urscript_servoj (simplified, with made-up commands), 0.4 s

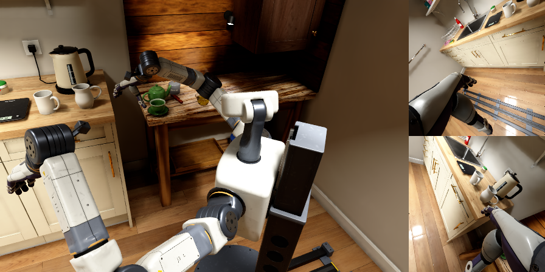R joints 113 29 -74 84 74 -99 58, 607 -129 265, 2 3 -100, 99 -13 2, 96, tips 15 -32 110, 21 125 111, 4 127 111, -13 127 107, -30 122 87. L joints 146 70 -99 93 97 -98 23, 465 418 308, 0 0 -100, -100 0 0, 96, tips 15 12 123, 21 -106 124, 4 -106 125, -13 -107 122, -28 -104 102. Torso joints 455. Base. Camera -82 726 838, 31 -76 -57, -92 -40 4
right: servoj([1.9686, 0.5091, -1.2839, 1.4590, 1.2902, -1.7336, 1.0179])
right: rq_move(0)
right: set_thumb([0.015, -0.032, 0.110])
right: set_index([0.021, 0.125, 0.111])
right: set_middle([0.004, 0.127, 0.111])
right: set_ring([-0.013, 0.127, 0.107])
right: set_little([-0.030, 0.122, 0.087])
left: servoj([2.5457, 1.2202, -1.7362, 1.6186, 1.6911, -1.7085, 0.3977])
left: rq_move(0)
left: set_thumb([0.015, 0.012, 0.123])
left: set_index([0.021, -0.106, 0.124])
left: set_middle([0.004, -0.106, 0.125])
left: set_ring([-0.013, -0.107, 0.122])
left: set_little([-0.028, -0.104, 0.102])
set_torso([0.455])
set_base([0.000, 0.000, 0.0000])

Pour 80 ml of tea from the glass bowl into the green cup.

right: servoj([1.9252, 0.7763, -1.2569, 1.6410, 1.2803, -1.7417, 1.0647])
right: set_thumb([0.015, -0.030, 0.112])
right: set_index([0.021, 0.122, 0.113])
right: set_middle([0.004, 0.125, 0.112])
right: set_ring([-0.012, 0.124, 0.110])
right: set_little([-0.029, 0.120, 0.090])
set_base([0.000, 0.000, -0.0001])
